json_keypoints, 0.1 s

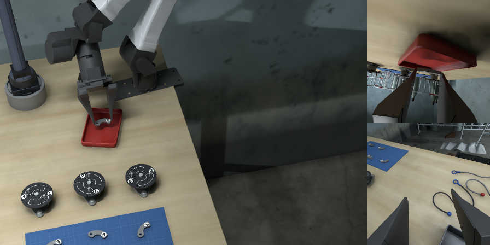R 300 -326 118, 82 33 -47, 42 -90 11, 75. L 175 152 35, 75 -5 -67, 8 100 2, 41. Camera 1217 -51 1098, -65 26 -72, 37 93 0
{"right": {"points": [201.0, -365.6, 174.3, 279.7, -283.6, 113.1, 319.7, -369.1, 123.7]}, "left": {"points": [85.9, 157.6, 115.1, 177.8, 182.4, 35.9, 172.9, 121.9, 34.5]}}

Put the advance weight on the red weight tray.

{"left": {"points": [86.0, 157.4, 113.2, 177.5, 176.8, 34.0, 173.5, 126.3, 33.2]}}
